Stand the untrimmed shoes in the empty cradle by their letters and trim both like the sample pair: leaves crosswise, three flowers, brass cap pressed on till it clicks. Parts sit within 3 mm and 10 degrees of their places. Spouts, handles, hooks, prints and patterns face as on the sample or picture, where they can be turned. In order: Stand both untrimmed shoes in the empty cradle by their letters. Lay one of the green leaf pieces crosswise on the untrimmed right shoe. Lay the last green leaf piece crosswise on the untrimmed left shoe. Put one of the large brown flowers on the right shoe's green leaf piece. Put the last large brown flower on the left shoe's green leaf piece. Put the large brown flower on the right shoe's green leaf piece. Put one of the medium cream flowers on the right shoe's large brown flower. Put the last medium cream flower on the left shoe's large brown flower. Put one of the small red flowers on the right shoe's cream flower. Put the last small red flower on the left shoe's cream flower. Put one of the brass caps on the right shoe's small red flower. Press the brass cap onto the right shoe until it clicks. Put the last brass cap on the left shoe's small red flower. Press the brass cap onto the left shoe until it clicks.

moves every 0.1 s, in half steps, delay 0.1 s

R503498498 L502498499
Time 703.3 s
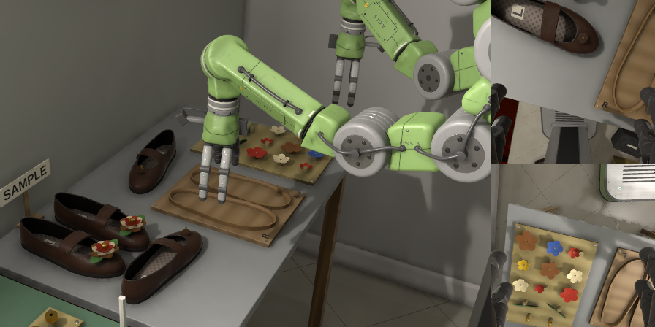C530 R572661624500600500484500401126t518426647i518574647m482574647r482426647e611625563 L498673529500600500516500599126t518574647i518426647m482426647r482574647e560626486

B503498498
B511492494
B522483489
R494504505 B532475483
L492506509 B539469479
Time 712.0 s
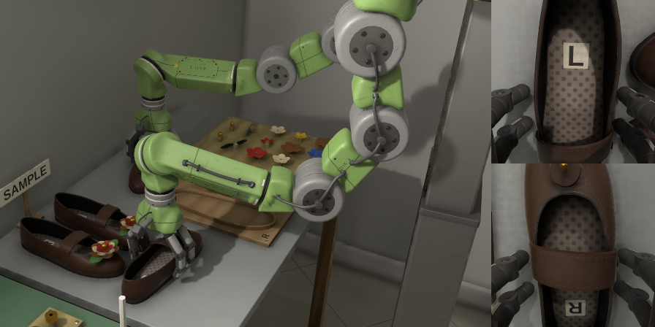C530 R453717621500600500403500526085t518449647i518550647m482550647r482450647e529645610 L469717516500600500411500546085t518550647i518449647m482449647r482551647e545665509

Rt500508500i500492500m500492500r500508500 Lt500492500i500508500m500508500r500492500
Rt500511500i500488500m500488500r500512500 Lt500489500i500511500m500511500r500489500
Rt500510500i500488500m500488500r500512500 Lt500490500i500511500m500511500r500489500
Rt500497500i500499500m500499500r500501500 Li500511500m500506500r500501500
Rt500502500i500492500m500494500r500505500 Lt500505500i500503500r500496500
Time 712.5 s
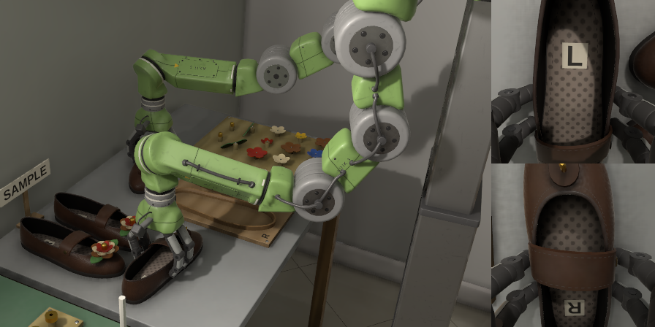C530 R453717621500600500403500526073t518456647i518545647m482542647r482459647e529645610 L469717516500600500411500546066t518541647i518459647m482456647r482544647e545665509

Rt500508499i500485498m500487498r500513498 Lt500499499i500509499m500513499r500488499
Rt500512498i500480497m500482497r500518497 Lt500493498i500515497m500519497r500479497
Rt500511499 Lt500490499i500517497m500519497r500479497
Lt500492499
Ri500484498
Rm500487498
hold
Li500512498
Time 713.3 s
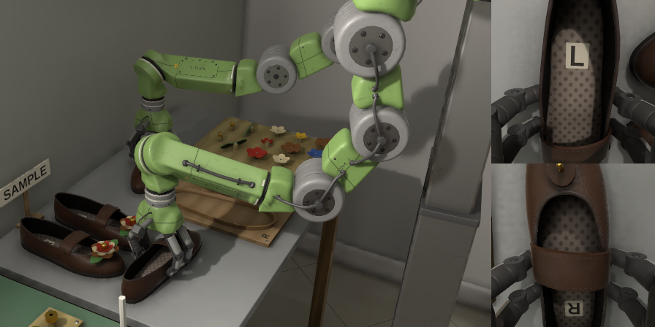C530 R453717621500600500403500526066t518458647i518540646m482537646r482462646e529645610 L469717516500600500411500546059t518540646i518465646m482462646r482542646e545665509

R503494500
R503480500 Lm500514498
R503460500500496500500
R503434500500488500500
R506416497500482500500
R514420488500478500500
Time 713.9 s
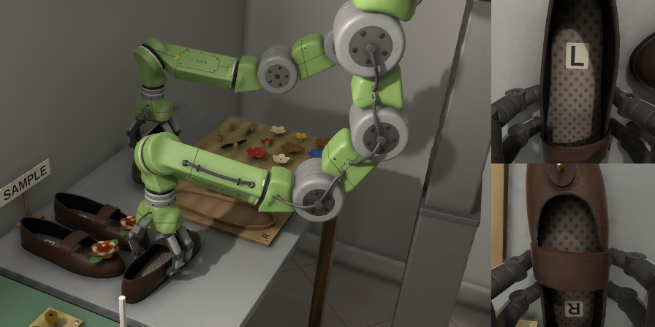C530 R453709621500600500402500522065t518458647i518539646m482537646r482462646e530645610 L469717516500600500411500546058t518540646i518465646m482462646r482542646e545665509

R522438479500474500500
R530462470500470500500
R538480464500466500500
R543492458499464499500
R544496454500464497500
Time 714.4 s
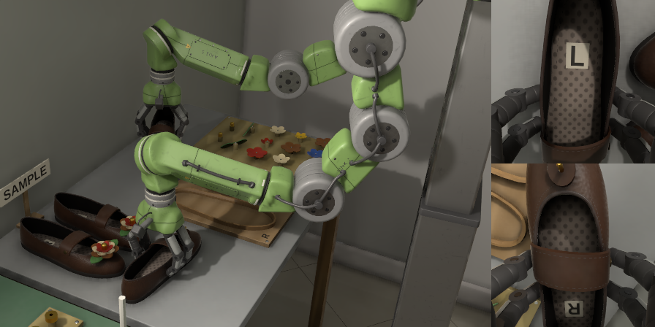C530 R460695613499600500400499492065t518458647i518539646m482537646r482462646e536647607 L469717516500600500411500546058t518540646i518466646m482462646r482542646e545665509

R547498451501464499500
R546498452500466500500
R544498454499466499500
R546498452499464499500
R546498452499464499500
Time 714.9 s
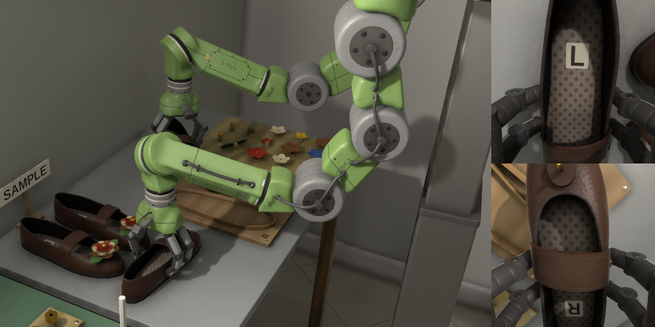C530 R472695600499600500408500460065t518458647i518539646m482537646r482462646e546651601 L469717516500600500411500546058t518540646i518466646m482462646r482542646e545665509

R546498452500466500500
R546498455500466500500
R547498454499464499500
R546496452500464497500
R544498454501466499500
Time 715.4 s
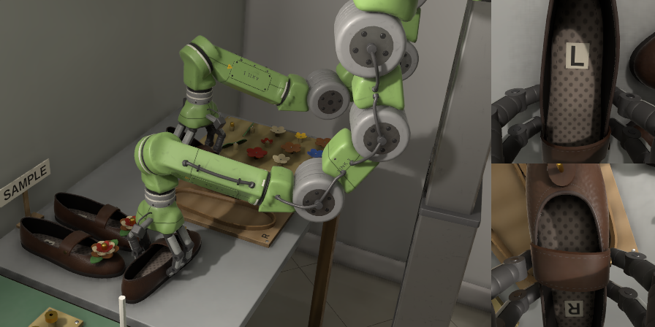C530 R484695587499600500427500431065t518458647i518539646m482537646r482462646e557654597 L469717516500600500411500546058t518540646i518466646m482462646r482542646e545665509

R544498454500466500500
R544500454499464499500
R540506458499466499500
R535518467500470500500
R523538478500482500500
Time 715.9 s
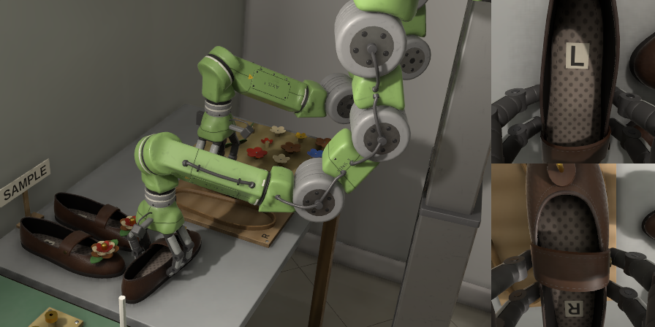C530 R494696575500600500451500413065t518458647i518539646m482537646r482462646e566655595 L469717516500600500411500546058t518540646i518466646m482462646r482542646e545665509

R514552488
R507550495
R504538498
R503520500
hold
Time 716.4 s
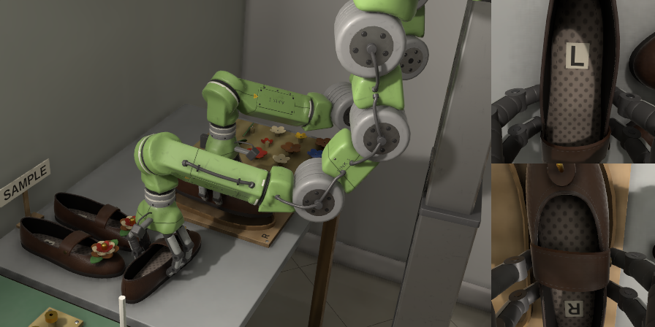C530 R497709572500600500458500409065t518458647i518539646m482537646r482462646e570660595 L469717516500600500411500546058t518540646i518466646m482462646r482542646e545665509

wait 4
L503496500
hold
hold
hold
R501508499
R500520497 L501496501
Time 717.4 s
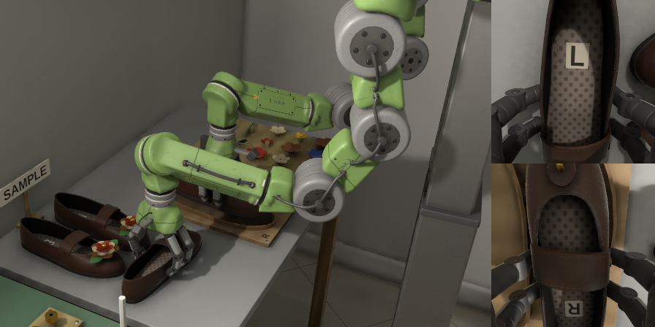C530 R497709572500600500458500409065t518458647i518539646m482537646r482462646e570661595 L469717516500600500411500546058t518540646i518466646m482462646r482542646e545665509

R500522500
R501520501t500506499i500489499m500491499r500511499
Rt500502500i500496500m500497500r500504500
Rt500499500i500501500m500501500r500499500
Rt500499500i500501500m500501500r500499500
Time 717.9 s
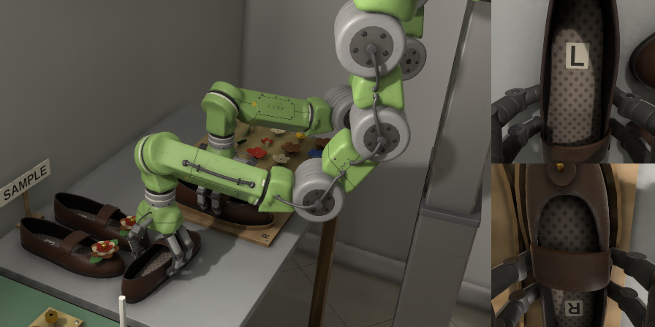C530 R497714571500600500458500409068t518457647i518541647m482538646r482461646e570662595 L469717516500600500411500546058t518540646i518466646m482462646r482542646e545665509

Rt500498500i500501500m500501500r500498500
Rt500498500i500502500m500502500r500498500
Rt500495500i500505500m500506500r500494500
Ri500505500m500508500r500493500
Rt500498500m500506500r500495500
Rt500501500i500501500m500503500r500498500
R501500501t500502500
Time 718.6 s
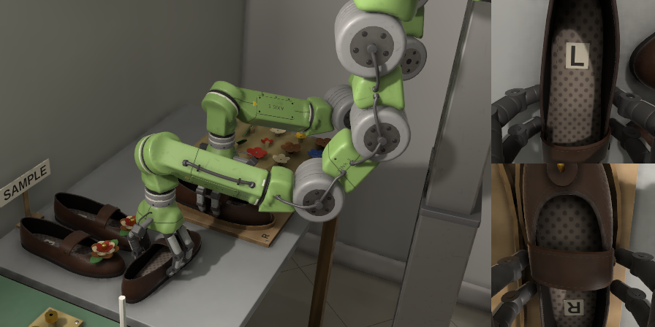C530 R497714571500600500458500409079t518453647i518547647m482547646r482453646e570662595 L469717516500600500411500546058t518540646i518466646m482462646r482542646e545665509

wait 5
R503496500 L503494500
R503480500 L503478500500502500500
R503460500 L501456501500506500500
R503434503 L503430503500514500500
R503416508500498500500t500502500i500497500m500497500r500503500 L506412508500520500500
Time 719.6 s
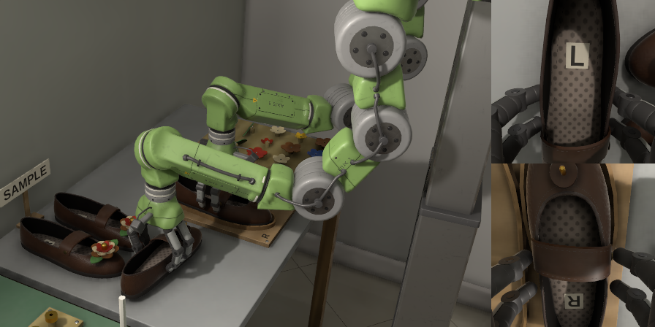C530 R497711571500600500458500409078t518453647i518547647m482547646r482453646e570661595 L469714516500600500412500547058t518540646i518466646m482462646r482542646e545664509

R507428525500488500500t500508500i500492500m500491500r500509500 L512418522500526500500
R511454545500478500500t500512500i500488500m500488500r500512500 L520440540501532499500
R514478562499470499500t500512500i500488500m500488500r500512500e506490508 L528466558500534497500e513470506
R516494574501466499500t500512500i500488500m500488500r500512500e505502510 L533484568499536499500e519478506
R517502580501464499500t500512500i500488500m500488500r500512500 L536496573500538500500
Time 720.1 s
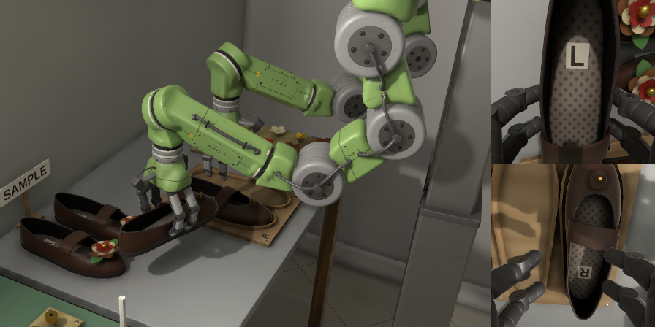C530 R498695578499600500469499405061t518462647i518539647m482538646r482462646e571656597 L472696522500600500425500566058t518540646i518466646m482462646r482542646e545655510

R518506578500462500500t500512500i500488500m500488500r500512500 L538498577501538499500
R517502577501462501500t500507500m500492500r500508500 L538496577503536500500
R517502577501462501500t500504499i500494499m500494499r500506499 L539498576503538500500
R517504577500464500500t500502500i500498500m500499500r500501500 L539498576501538499500
R517504577503464500500i500498500m500499500r500502500 L538498575500536500500
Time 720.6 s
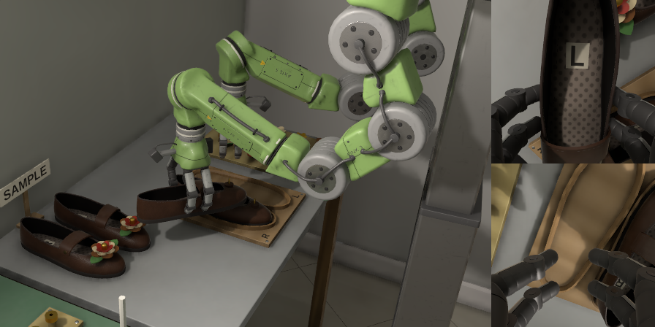C530 R503695602500600499507499400029t518478647i518523647m482522646r482478646e577655602 L483695544500600500456500590058t518540646i518466646m482462646r482542646e549654512

R515502579503462500500t500506499i500492498m500493498r500508498 L536498576500536500500
R517502577503462500500t500501500i500498500m500499500r500501500 L538498575501538499500
R517504577501462501500t500502499i500497499m500497499r500503499 L538496575503538500500
R518506576500464500500t500506498i500492498m500492498r500508498 L538496575503536500500
R518508576501464499500t500499501i500501501m500500501r500499501 L539498576501536499500
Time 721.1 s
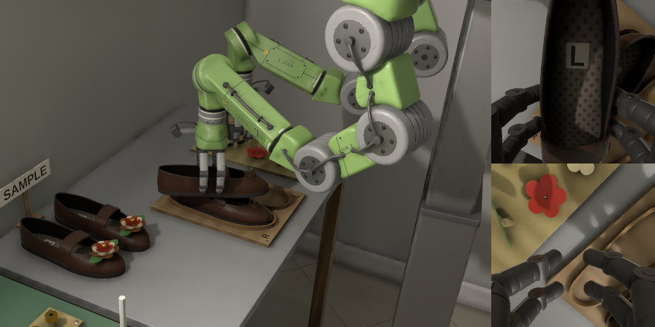C530 R507696623500600499541500409021t518482646i518518646m482519645r482482646e579653604 L492695565500600499491501600058t518540646i518466646m482462646r482542646e548654516

R516510574503462500500t500498501 L538496575501538499500
R516516571501462501500r500495502 L538496575501538499500
R518520570501464501500 L536498573503536500500
R519524568501464501500 L533504568503536500500
R520528567501462501500 L530512559501534499500
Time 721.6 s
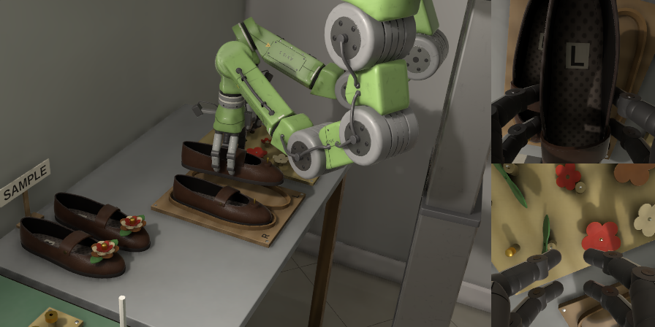C530 R511700642500600499568499426021t518481646i518518647m482518646r482481646e578652608 L502695584500600499523501597058t518540646i518466646m482462646r482542646e545652526

R519530566501464501500 L522534541501522499500
R517532561503466500500 L512552522
R514524547503472500500 L506552505
R510516531503482500500 L501540499
R506506514501490501500 L500522494t500495500
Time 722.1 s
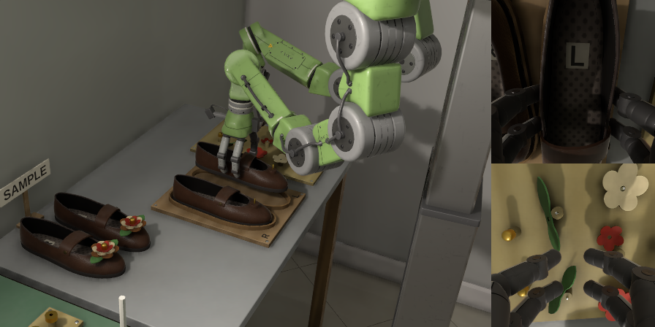C530 R516709662500600499589500455022t518481646i518519647m482518646r482481647e575653613 L508706597500600499542501591058t518540646i518466646m482462646r482542646e545655531

hold
hold
hold
hold
hold
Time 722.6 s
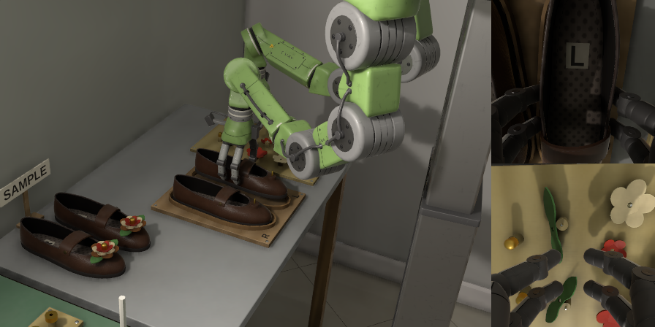C530 R516710664500600500591500459022t518481646i518519647m482518646r482481647e575653614 L507709597500600500542500591058t518540647i518466646m482462646r482542646e545656530

R501498496 L500498497
R500498494
L500498497
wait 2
R503508497 L503508497
R503518497 L504520496
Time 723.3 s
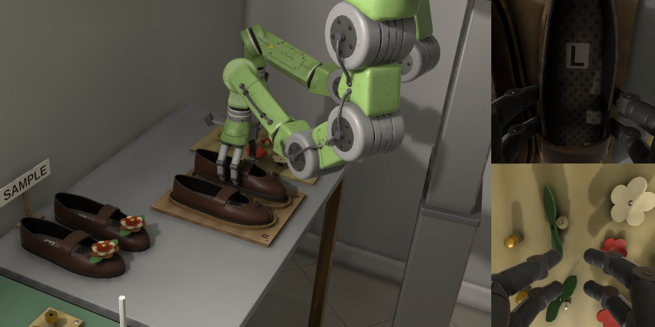C530 R516710663500600500591500458022t518481646i518519647m482518646r482481647e575653613 L507709596500600500542500591058t518540647i518466646m482462646r482542646e545657530

R501520496 L504522496
R500516497 L503520497t500496500i500508499m500511499r500486499
R501514499 Lt500499500i500503500m500504500r500495500
R500512500 Lt500501500i500499500m500499500r500501500
R499512499 Lt500501500i500499500m500499500r500501500
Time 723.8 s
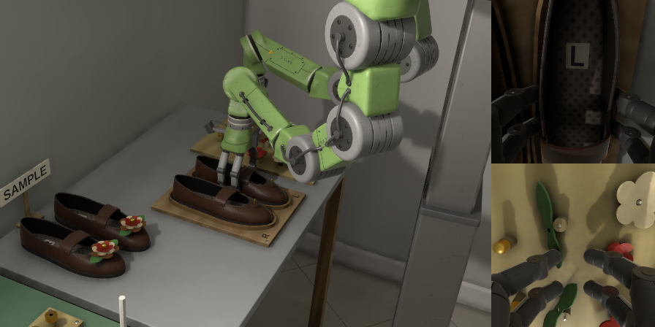C530 R516715663500600500591500459022t518481646i518519647m482518646r482481647e575655613 L508714596500600500542500591059t518540647i518465646m482462647r482542646e545658529

R496512499 Lt500502500i500498500m500498500r500501500
R492508500 Lt500502500i500498500m500498500r500502500
R492504500 Lt500505500i500493500m500494500r500505500
R494500500 Lt500505500i500489500m500493500r500505500
L501498499t500503500i500492500m500495500
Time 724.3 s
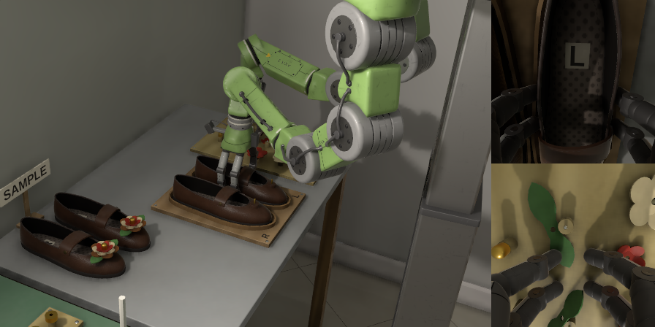C530 R514718664500600500591500458021t518482646i518519647m482518646r482481647e574656614 L508714596500600500542500591066t518544647i518461647m482458647r482547647e545658529

R501494499 L501482499m500498500r500501500
R501486499t500498501 L501458499r500497500
R501474499 L500430497
R503464497t500497500i500503500m500503500r500497500 L497410492
R503464494500494500500t500494500i500507500m500507500r500493500 L484412472500494500500
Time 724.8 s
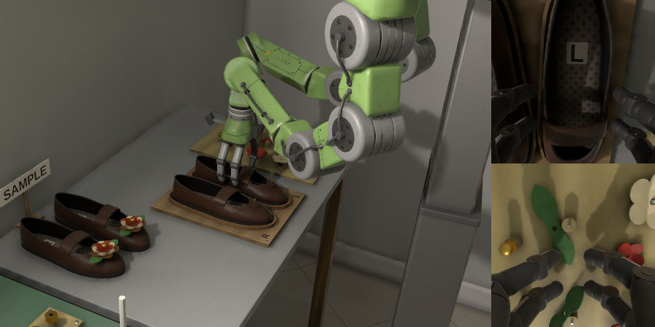C530 R514715664500600500591500458022t518481647i518519647m482518646r482481647e574655614 L508705596500600500542500591077t518547647i518453647m482453647r482548647e545656530

R502472491501486499500 L469424448500488500500
R501484490500476500500 L454448426499486499500
R500492492500470500500 L445470412499484499500
R500498494500468500500e500500500 L442480407497482500500e502478462
R501498496500466500500e499504501 L443482408499482501500e503478467
